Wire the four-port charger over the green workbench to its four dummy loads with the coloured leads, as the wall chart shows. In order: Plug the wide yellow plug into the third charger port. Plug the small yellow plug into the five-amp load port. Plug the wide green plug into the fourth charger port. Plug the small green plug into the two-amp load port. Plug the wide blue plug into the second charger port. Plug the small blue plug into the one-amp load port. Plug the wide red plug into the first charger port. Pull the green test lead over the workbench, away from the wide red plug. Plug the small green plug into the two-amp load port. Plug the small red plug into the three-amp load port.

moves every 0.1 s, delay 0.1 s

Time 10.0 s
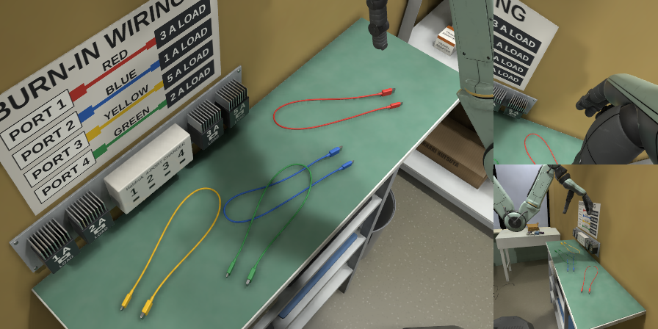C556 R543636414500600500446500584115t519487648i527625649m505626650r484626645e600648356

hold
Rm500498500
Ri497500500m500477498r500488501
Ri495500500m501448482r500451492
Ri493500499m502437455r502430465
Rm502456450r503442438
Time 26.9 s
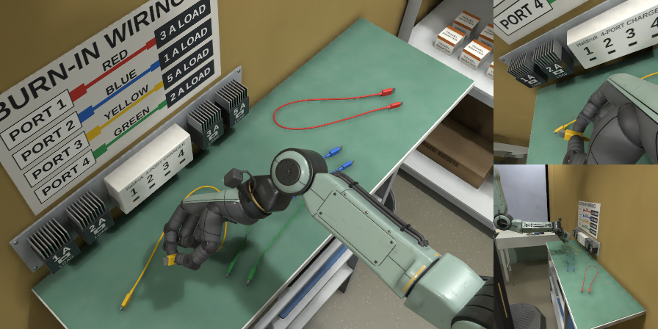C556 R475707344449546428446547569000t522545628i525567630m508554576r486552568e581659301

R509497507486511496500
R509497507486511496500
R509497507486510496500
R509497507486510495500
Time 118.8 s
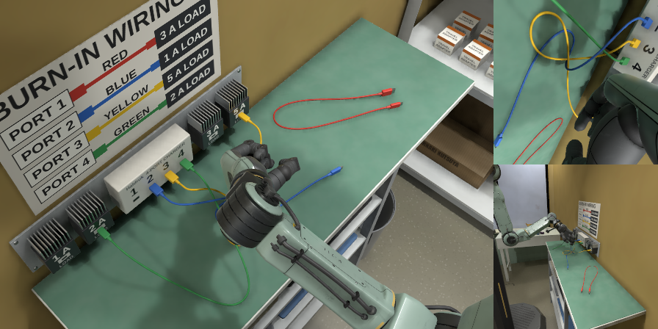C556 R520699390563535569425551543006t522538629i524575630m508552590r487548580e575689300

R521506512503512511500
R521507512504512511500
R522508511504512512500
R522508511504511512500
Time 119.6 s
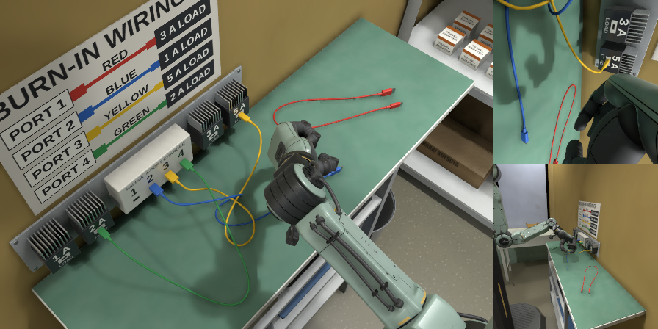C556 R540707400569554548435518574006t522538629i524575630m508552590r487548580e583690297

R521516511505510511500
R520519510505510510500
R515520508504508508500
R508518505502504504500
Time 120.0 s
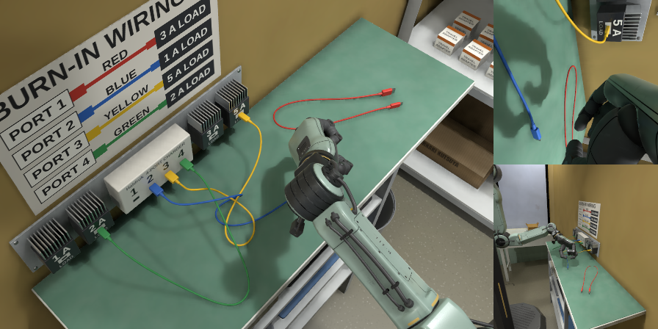C556 R549715405566563541446502584006t522538629i524575630m508552590r487548580e586690295

R503511502501501502500
hold
hold
hold
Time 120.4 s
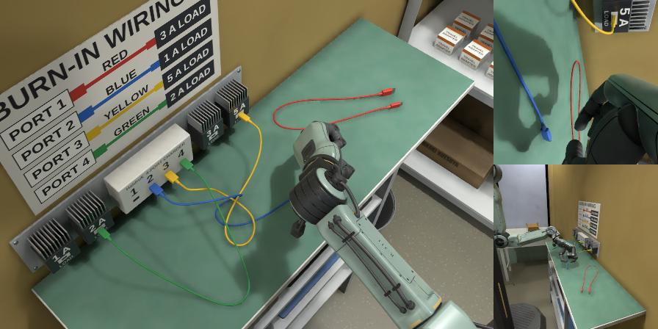C556 R550719406565564540448500585006t522538629i524575630m508552590r487548580e587690294

R501505498
R501510497
R501514498500499499500
R501516499
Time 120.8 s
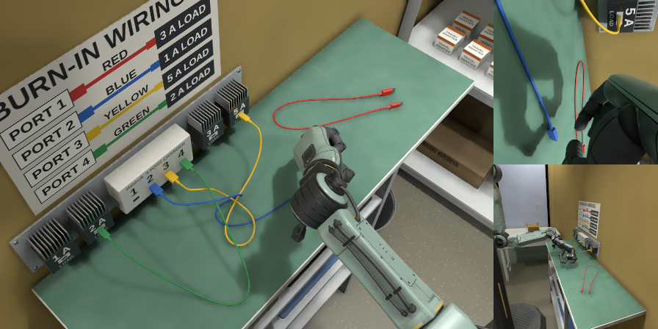C556 R550722405565564540448500585006t522538629i524575630m508552590r487548580e587690293

R501515499
R500512500
R500509500
R500506500
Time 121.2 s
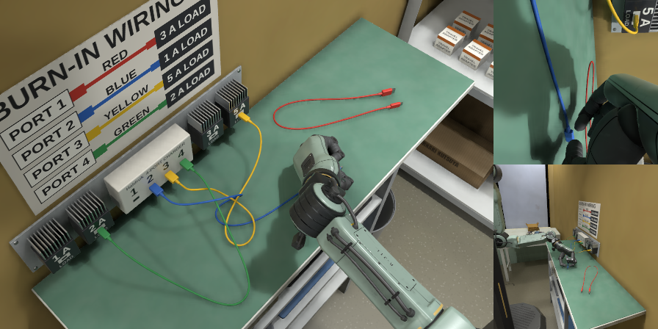C556 R551728405566564541447500585006t522538629i524575630m508552590r487548580e588690292

R500506500
R500506500
hold
hold
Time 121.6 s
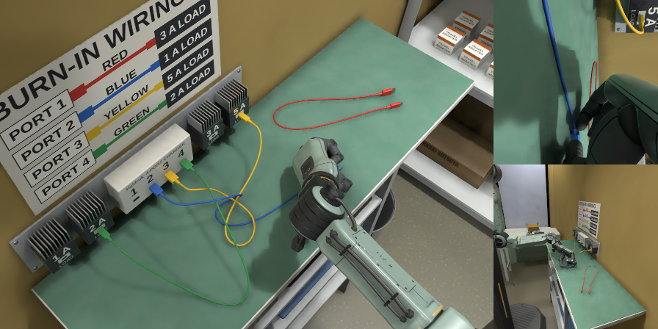C556 R551730405565564541447500585006t522538628i524574630m508552590r487548580e588690292

Rt500503500i500497500
Rt500504500i500496500
Rt500504500
Rt500503500i500495500
Rt500503500
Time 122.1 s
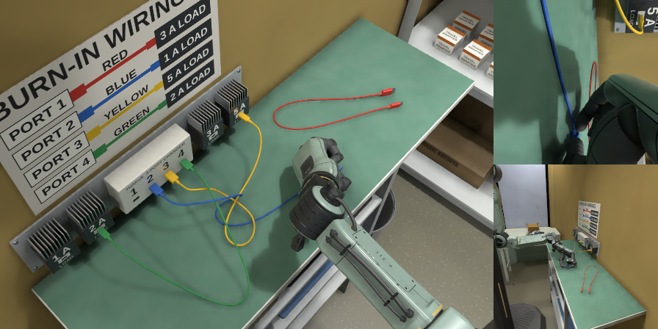C556 R550730405565564541447500585001t522542628i524573630m508552590r487548580e588690292

Ri500495500
Rt500503500i500495500
Rt500503500
Rt500504500i501495500
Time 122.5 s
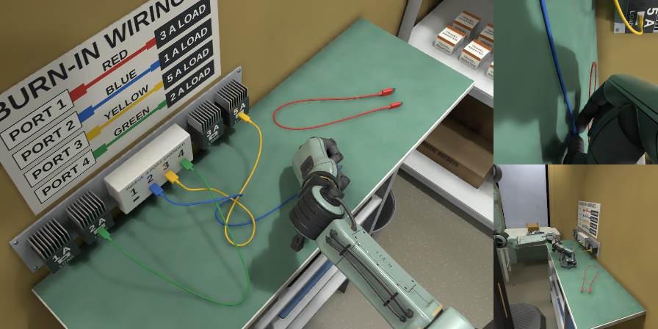C556 R550730405565564541447499585000t522545629i524569631m508552590r487548580e588690292

Rt500500499i500498499r500500499
Rt501502498i501496498m500500497r500500497
Rt501504497i501494497m500499496r500500496
R501501498r500500496
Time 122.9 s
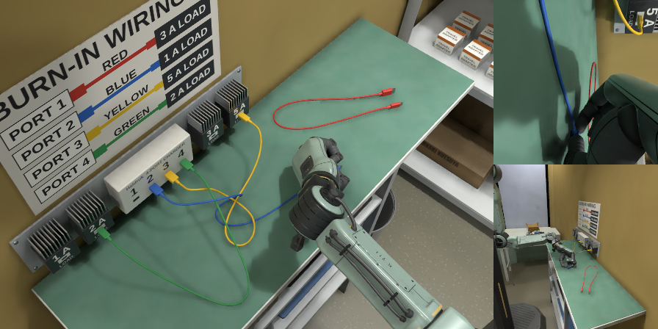C556 R550730405565564541447499585000t522546628i524569631m508552589r487548579e588690292

R501496498m500500496r500500496
R501489499t501505498m500500496r500500497
R500481500t501503499i501497499m500500496r500500497
R500479500t500501499i500498499m500500496r500501497
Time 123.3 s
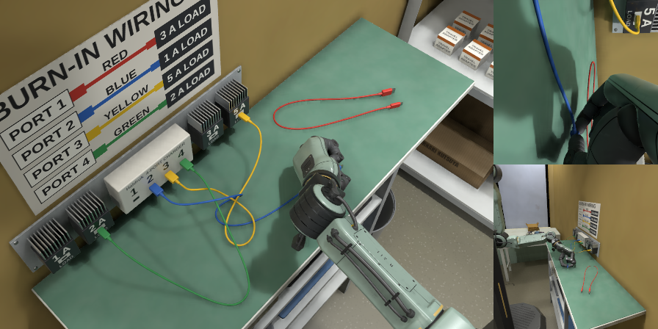C556 R551729405565564541447500585000t522546628i525567630m508552584r487548574e588690292

R500482500m500501497
R500487501r500502499
Rm500501500r500501500
R500499500
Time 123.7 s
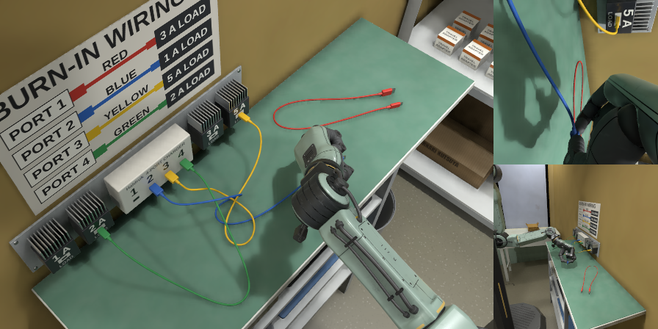C556 R551720405565564541447500585000t522545628i525567630m508553579r487550571e588690293

hold
hold
R498491495499499499500t501505498i501496498m500500501r500500501
R496482488498497497500t501508497i501493496r499500500
R493479476497493494500t502510495i502490495m500500498r500500498
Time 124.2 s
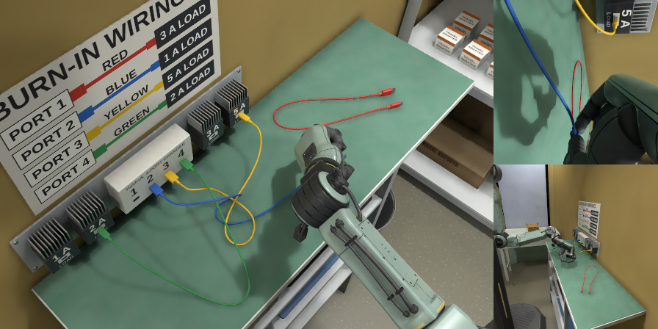C556 R550718404565564541446501584000t522545628i525567630m508553580r487550571e588690293

R490479466496490491500t502512494i502488493r500501497
R488481462496489489500t502514493i503486492m500501497
R487485461495489488500t502516491i503485490m500501498r500501498
R485488462495489488500t503518490i504483489
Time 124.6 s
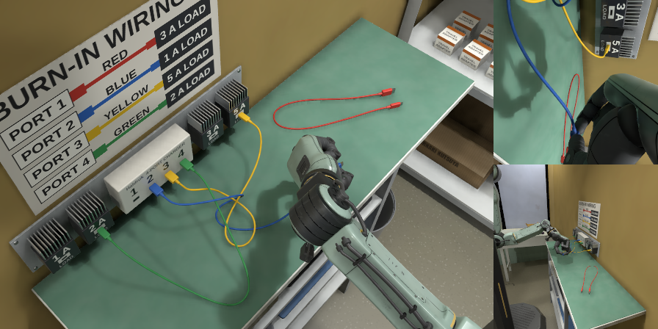C556 R546709391567557548436512576000t522546628i525567630m508553578r486551569e593690289

R484490463495489488500t503520488i504481487m500500499
R483491464496489488500
R481492464496489488500
R480493466496489488500
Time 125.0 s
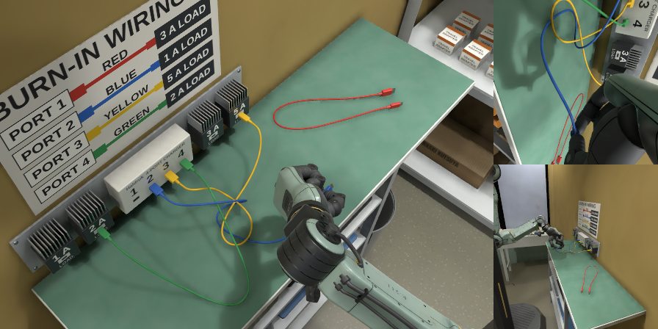C556 R540704376567549555428527564000t522547628i525567630m508554576r486552568e597689289

R478494468496488488500
R477494469496488488500
R475495470496488488500
R473496471497488488500
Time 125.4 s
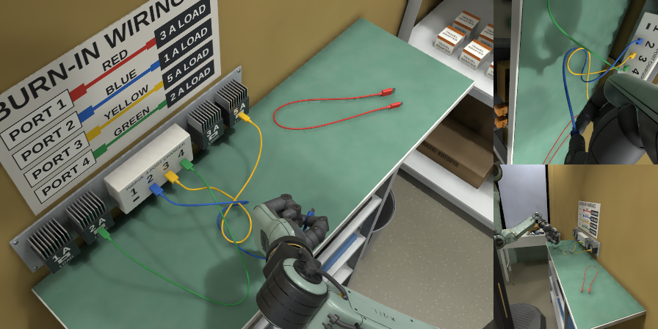C556 R530700360563539567423545546000t521547628i525567631m508554576r486552568e595690292

R472496473497489488500
R471497474497488488500
R469498476498488488500
R467498478498488488500
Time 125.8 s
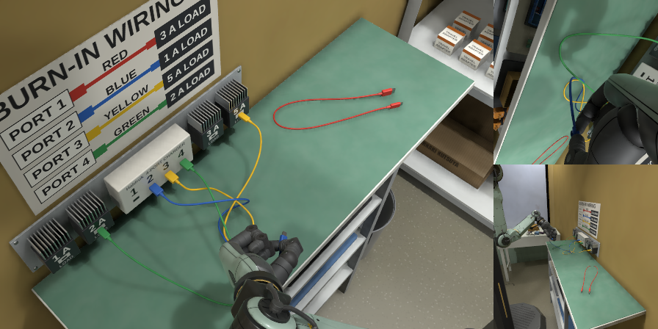C556 R517698348555530578426560529000t521547628i525568631m508554576r486552568e586690294

R466498479498488488500
R465499480498487488500
R463500482499487488500
R462500484499488489500
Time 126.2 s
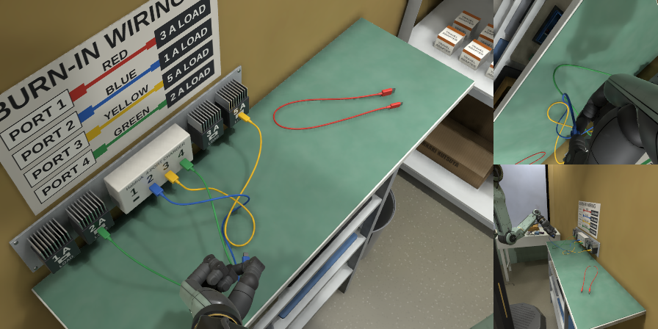C556 R502697338544522587435574514000t521547628i525568631m508554576r486552568e573689293

R461500485499488489500
R459501487499487489500
R458502488499487489500
R457503489500487489500
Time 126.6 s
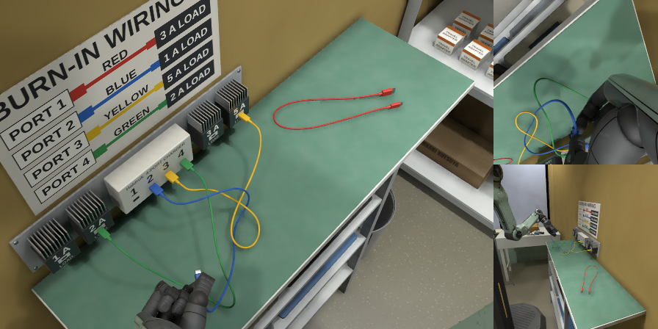C556 R486696332533516593446584504000t521547628i525568631m508554576r486552568e559686290

R456503491500486489500
R454504493500486489500
R453505494500487489500
R453507496500487489500
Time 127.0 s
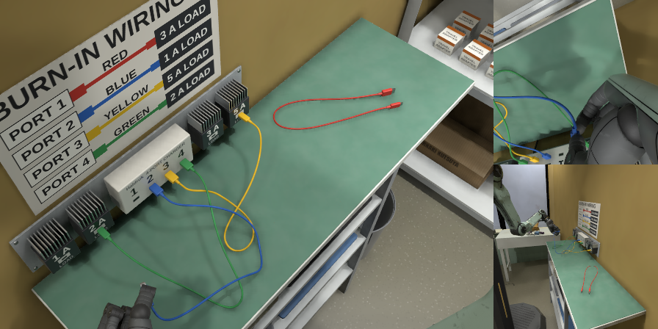C556 R463698327514510599464593495000t521547628i525568631m508554576r486552568e544680287

R452509498500487490500
R455512500500488491500
R459513501500489492500
R468514503500492494500
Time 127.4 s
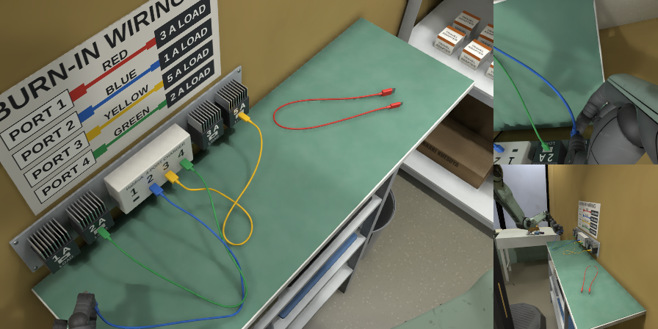C556 R441702326497507600482598492000t521547628i525568631m508554576r486552568e528671285

R479514504500495497500
R490510503499497499500t505519489
hold
Rt505517491i504483489m500500499
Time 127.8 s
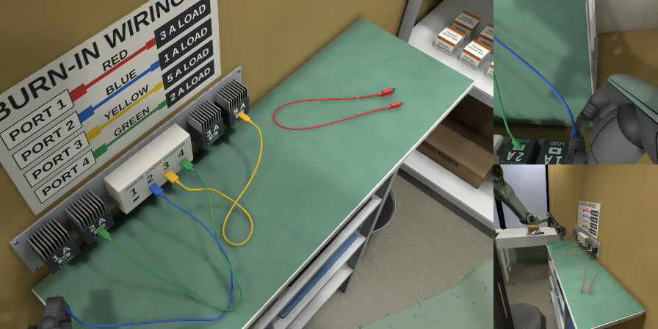C556 R431707327490507599489599492000t521547628i525568631m508554576r486552568e519664284

Rt504513493i503486491m500501498r500501499
Rt503509496i502490494r500501498
R501501506t503508496i502491495r500500499
R503502514500500499500m500500501
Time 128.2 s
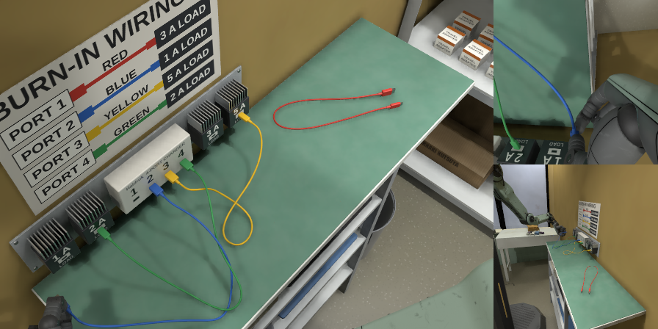C556 R431707327489508599489599491000t522547628i525567631m508555574r486552566e520664284

R504502520501500498500r500500501
R504502523501500497500
R502504524501500496500
R500505524501500496500
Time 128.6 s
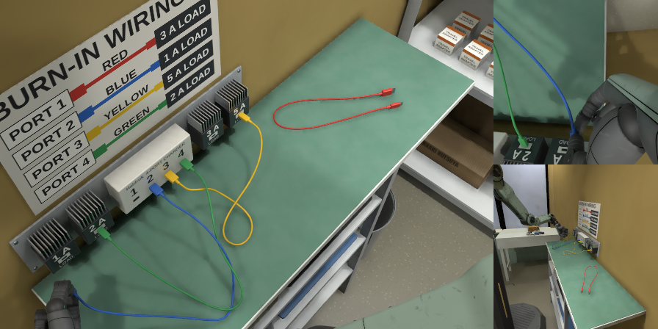C556 R432708335490507599492599492000t523546628i525567630m508555575r486552567e520665288

R498504518
R498504512
R498502506
hold
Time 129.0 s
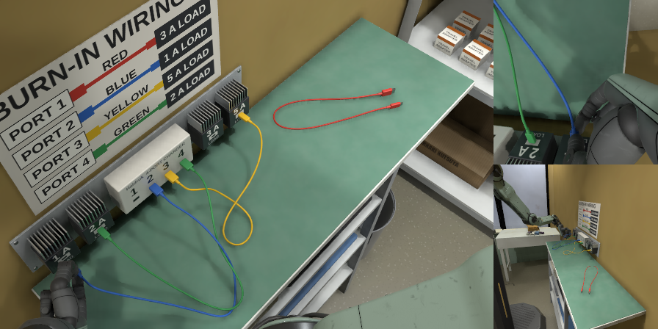C556 R431710343490507599495600493000t523546628i525567631m508555575r486552567e518664291

hold
R498500499
R496499500
R496498501
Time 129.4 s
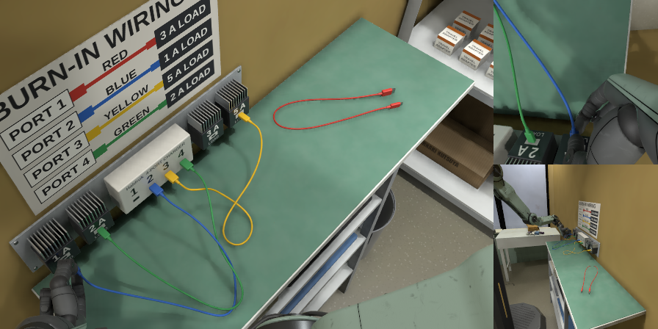C556 R431710343490507599495600493000t523546628i525567631m508555575r486552567e518663291

R497499502
R498500502
R499500502
R500500502
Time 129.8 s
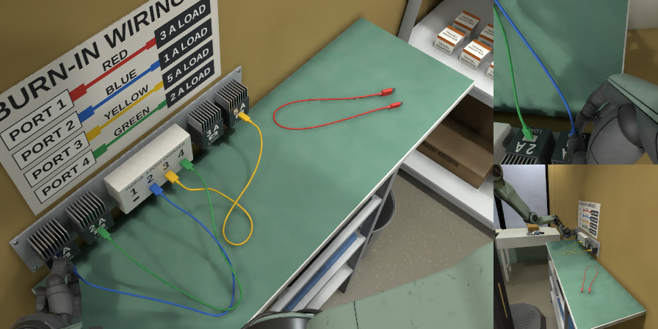C556 R429710344490507599495600493000t523546628i525567631m508555575r486552567e516662292

R501500503t502509495i501490494r500499500
R501500504t503512494i502488493
R501500504t502511494i502489493
R499499503i502488493
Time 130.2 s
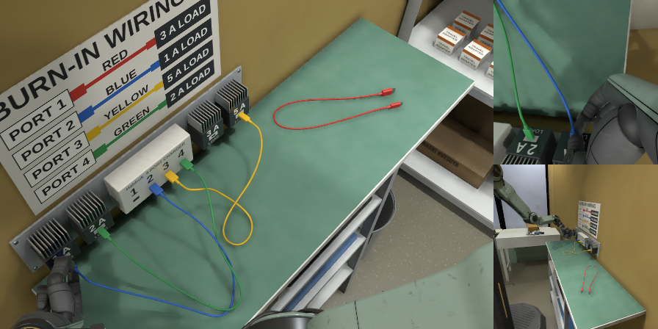C556 R430710345490507599495600493000t523546628i525567630m508555575r486552567e517662292

R498499502t502513493i502486491
R496498502t503516492i504484490
R496499502t503517491i503482489
R496499503t502519489i501481487
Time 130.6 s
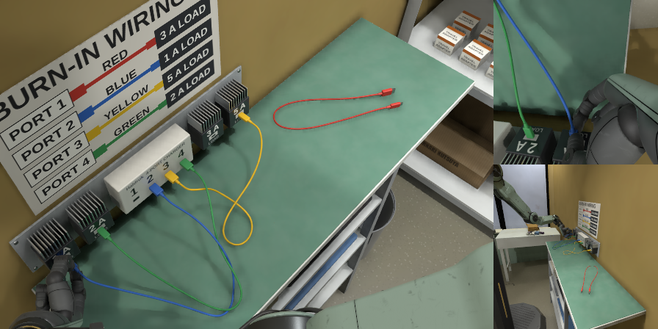C556 R429710345490507599495600493000t524547628i528567630m508555575r486551567e516662292

R496498504t503520489
R496498504
Rt503519489
hold
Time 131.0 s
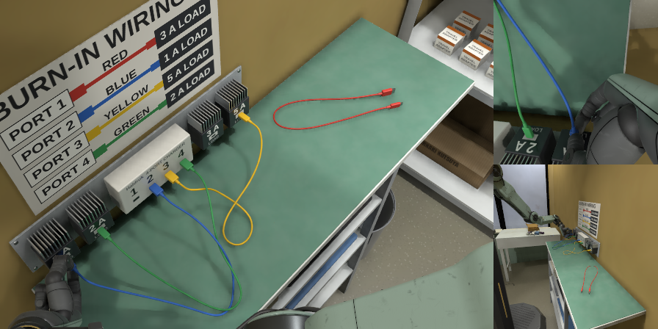C556 R429710345490507599495600493000t524547628i525567630m508555575r486551567e515661292

hold
R496498504
R496498505
R495498506
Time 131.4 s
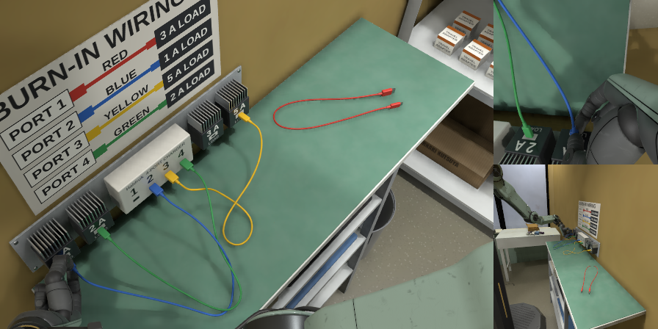C556 R429710345490507599495600493000t524547628i526567630m508555575r486551567e515661292

R495498507
R495498506
R495498506
R494498507
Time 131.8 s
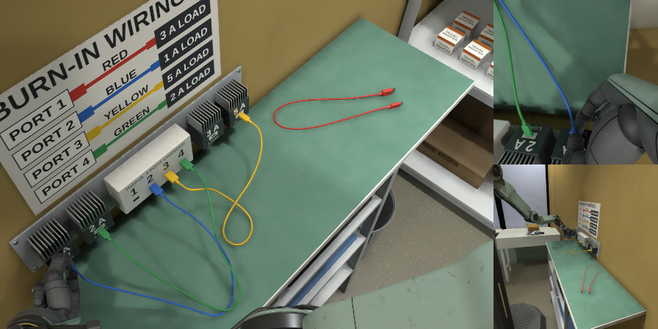C556 R428710346490507599496600493000t524547628i526567630m508555575r486551567e514660293

R493498508
Rt501520488i503481488
hold
hold
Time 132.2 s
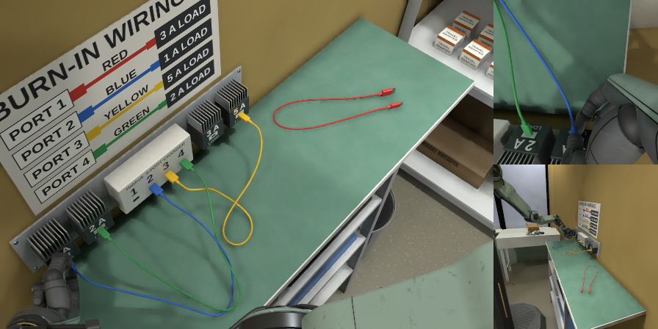C556 R428710346490507599496600493000t525547628i525568630m508555575r486551567e514659293

R495498506
R496499504
R497500502
R499500500
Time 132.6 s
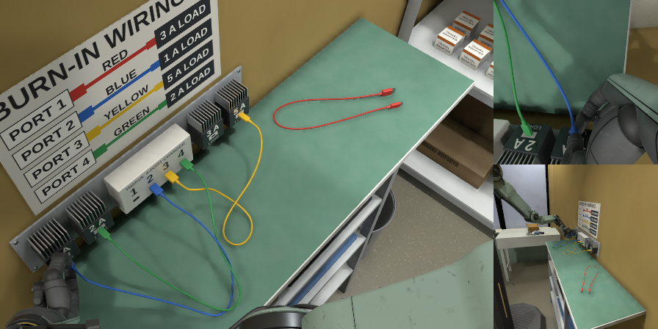C556 R428710346490507599495600493000t524547628i525568630m508555575r486551567e514660293

R501500499
R501500499
Rt501518489i503482488
Rt501514492i503486491m500500499r500501499
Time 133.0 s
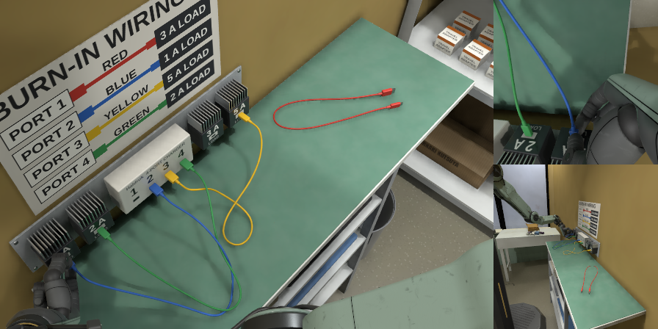C556 R428710346490507599495600493000t524547628i525568631m508555575r486551567e515661293

R500500498t500510495i501489494
Rt500508496i501491495
R500499499t501510495i502490494
Rt501504498i501495498
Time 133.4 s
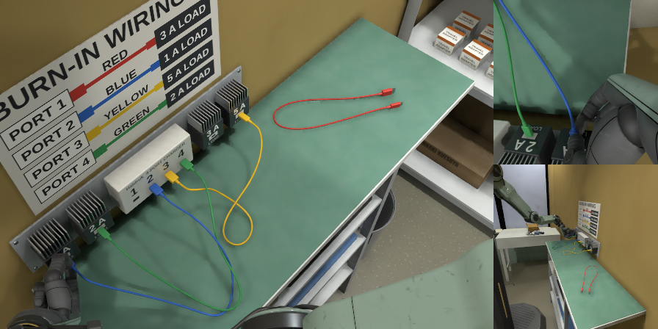C556 R428710346490507599495600493000t523547628i524568631m508555574r486552566e515661292

Rt500499500i500499500
Ri500501500
Rt500499500
Rt500499499i500501499
Rt500498499i500502499
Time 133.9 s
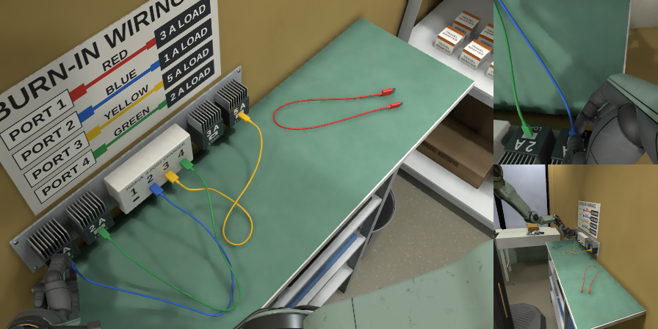C556 R428710346490507599495600493000t523545629i524569631m508555574r486552566e515661292

Rt500494500i499506499m500499502r500499502
R500500500t500494501i499506500m500499507r500498506
Rr500499507
Rt499498500i500501500m500500507r500499506
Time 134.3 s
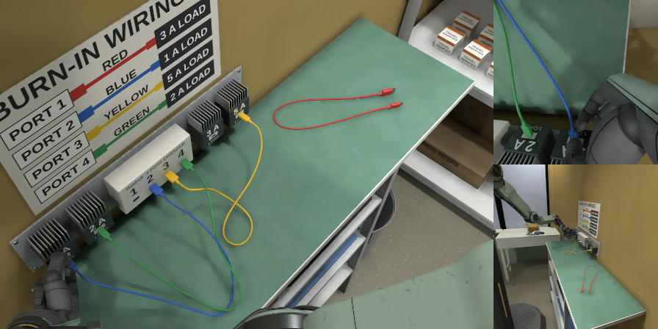C556 R428710346490507599495600493006t523539629i524575631m508553579r486551570e515661292

Rm500500507r500499506
Rm499500506r500498505
R500500497t500499500m499499505r500498504
R501500492m500500502
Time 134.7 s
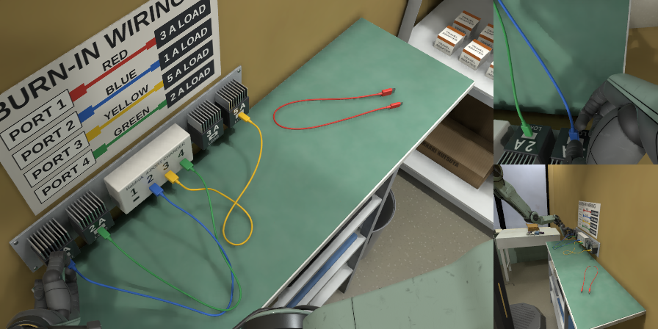C556 R428710346490507599495600493007t522538628i524576631m508553587r486549578e515661292

R503500484m500500502r500500502
R505500477m500500501r500500501
R504500474
R501500475
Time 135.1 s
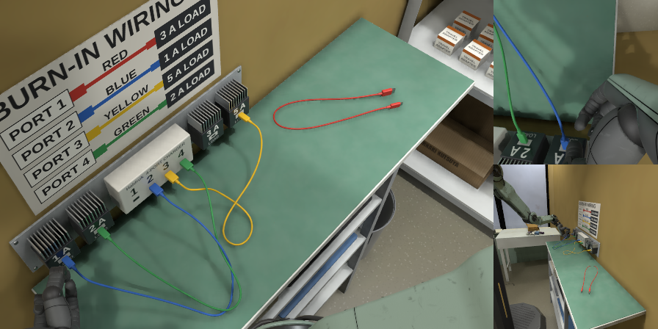C556 R430710337490507599495600493008t522537628i524576631m508553589r486548580e516662289

R500500484
hold
R500500500
hold
